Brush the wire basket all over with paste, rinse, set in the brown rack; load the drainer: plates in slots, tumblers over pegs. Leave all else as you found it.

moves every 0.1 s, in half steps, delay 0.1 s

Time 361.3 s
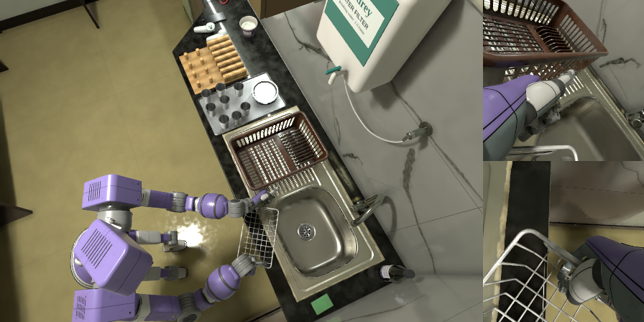C570 R502856264519575563495565424000t516551619i522565624m504555626r488560622e434824213 L532842323586540469481469407000t568407580i522461560m505462552r488463548e413834324

Rt505512494m501489495
L500502498
L501496508
L502482516
L502448516
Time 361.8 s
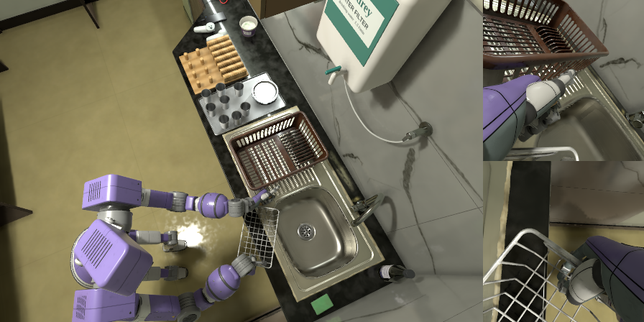C570 R503856264519575564495566425000t517551619i522564624m504555626r488560622e434824213 L532841324586540469481469407000t568407580i522461560m505462552r488464549e414834325

L501416512
R502500500 L501412506
R504502501 L500432504
R511506505 L502458502
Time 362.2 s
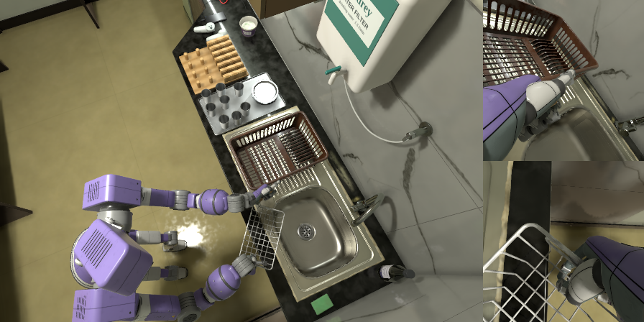C570 R503856264519574564495566425000t518551619i521565624m504553626r488558621e435824214 L532824326587539470482469407000t568407580i522461560m505462552r488464549e418830326

R517508510t501515491i499485496m501489494r500497499e517484506 L502484500
R517506508e518482500
R513506504e514484500
R506504501e508490501
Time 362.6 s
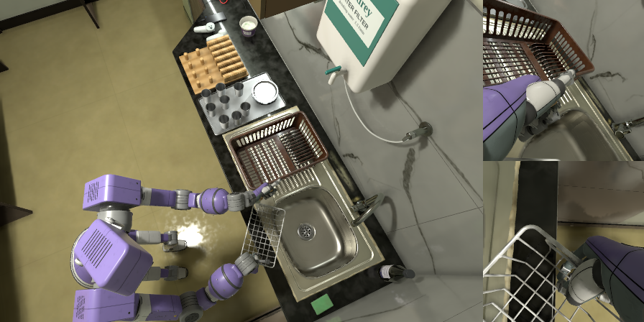C570 R506856266520574564495566425000t518550619i521564624m504553626r488558621e437821214 L532822326587539470482469407000t568407580i522461560m505462552r488464549e420830326

hold
R504504501
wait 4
L504502501
hold
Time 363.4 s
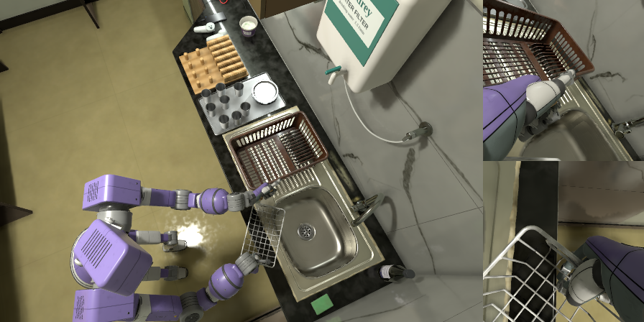C570 R506856266520574564495566425000t517550619i521564624m504553626r488558621e438820214 L532822326587539470482469407000t568407580i522461560m505462552r488464549e420830326

hold
hold
Rt501508497i499493498m500494498r500498499 L496484497504498498500
Rt500499500i500499500m500499500r500499500 L489464491507494495500
Ri500501500m500501500r500501500 L475442481511488493500e503500488
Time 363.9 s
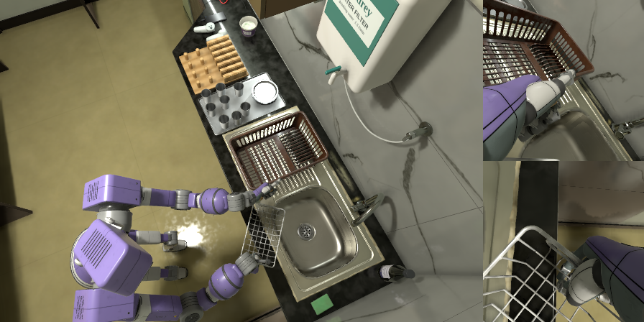C570 R506856266520574564495566425000t517550619i521564624m503553626r487558621e438820214 L532820326588539472483471406000t568407580i522461560m505462552r488464549e420830325

Rt500498500i500502500m501501499r500502500 L460428473517484488500e500504482
Rt500498500i500502500m500501499r501503500 L442428471520482479500e484514482
Rt500497500i500503500m500502499r501503500 L430440474517484476500e467524492
Rt499483504i500511501m500508498r501506499 L419452482516492470500e456528532
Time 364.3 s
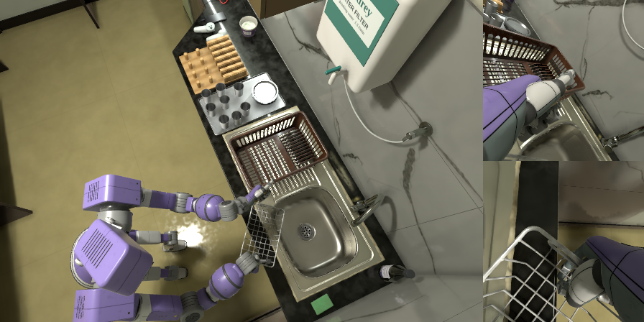C570 R506857266519575563494565425000t517549618i521566624m504556626r487561622e438820214 L522805321594530486491483402000t568407580i522461560m505462552r488464549e416832322

Rt498469506i500520501m500524500r500513499 L416468492514498468500e449524573
Rt498457505i499527500m501527498r501520499 L416480508512504468500e431528577
Rt499467502i499525499m500523500r501526499 L423484526510510469500e416528567
Rt500479501i500515500m500515500r500520500 L433484545511518472500e408518584
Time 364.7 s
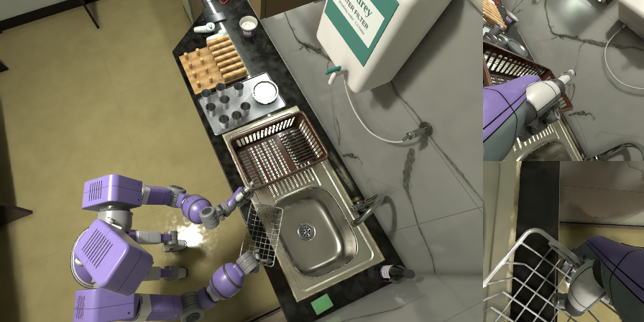C570 R507857266519575564494566425054t515516624i521589625m504580625r488577621e438820214 L504797321599509489489495401000t568407580i522461560m505462552r488464549e402838336

Rt500488501i500511500m500513501r500514500 L447482559511522476500
Ri500503500r499507501 L467484556508520485500
Ri500500501m500505500 L485486538505514491500
Ri500496501 L494492519
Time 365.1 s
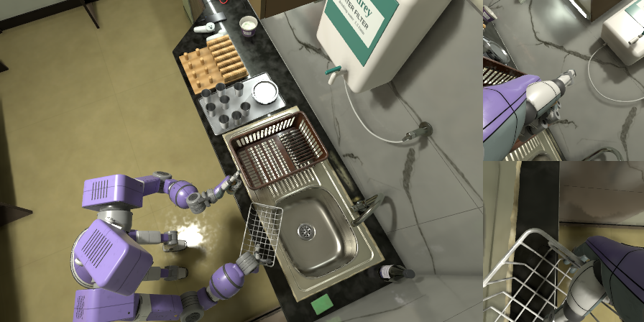C570 R507857266519575564494565425085t515499625i521603625m504595626r488596621e438820214 L494793332597496475475504403000t568407580i522461560m505462552r488464549e388836354

Ri500496501
Ri500495500r500499500
Ri500496500
hold
hold
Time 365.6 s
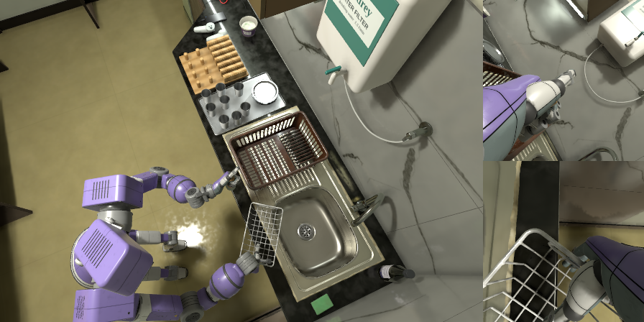C570 R507857266519575564494565425082t515498625i521596626m504595625r487596621e438820214 L494793333596495473474505404000t568407580i522461560m505462552r488464549e388836355

hold
R500498498
R497494494
R497488488
R496484486
R496480482
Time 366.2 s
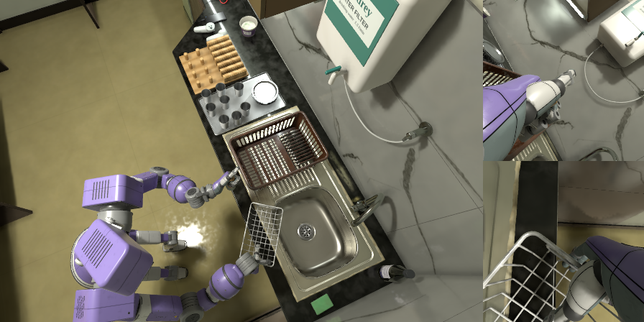C570 R506855264519575564494566425082t515498625i521596626m504595625r487596621e438820213 L494793333596495474474505404000t568407580i522461560m505462552r488464549e388836355

R493472475
R490462469
R489456463
R489454461
